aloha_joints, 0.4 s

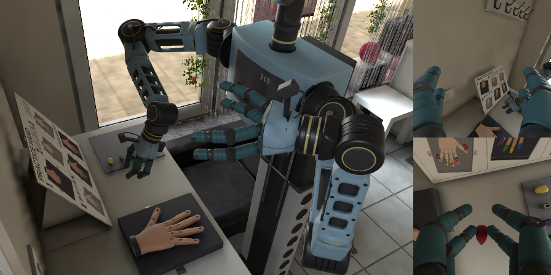R joints 83 48 -110 129 -135 80 16, 415 -159 999, 40 -11 -91, -26 -97 1, 26, tips 19 -21 132, 19 21 131, -19 14 132, -19 -16 132. L joints 38 33 28 129 -86 91 -86, 411 231 1452, 61 -79 -10, -78 -62 11, 112, tips 19 66 131, 19 -66 131, -19 -66 131, -19 66 131. Torso joints 842. Base. Camera 695 618 1804, -44 -63 -63, -85 53 6
[0.669, 0.582, 0.489, 2.258, -1.494, 1.580, -1.503, 1.00, 0.019, 0.066, 0.131, 0.019, -0.066, 0.131, -0.019, -0.066, 0.131, -0.019, 0.066, 0.131, 1.445, 0.830, -1.923, 2.246, -2.361, 1.389, 0.276, 0.24, 0.019, -0.021, 0.132, 0.019, 0.021, 0.131, -0.019, 0.014, 0.132, -0.019, -0.016, 0.132, 0.842, 0.000, 0.000, 0.000]

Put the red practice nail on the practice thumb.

[0.667, 0.581, 0.490, 2.258, -1.493, 1.580, -1.504, 1.00, 0.019, 0.066, 0.131, 0.019, -0.066, 0.131, -0.019, -0.066, 0.131, -0.019, 0.066, 0.131, 1.485, 0.725, -1.955, 2.204, -2.341, 1.131, -0.211, 0.23, 0.019, -0.021, 0.132, 0.019, 0.021, 0.131, -0.019, 0.007, 0.129, -0.019, -0.009, 0.130, 0.842, 0.000, 0.000, 0.000]
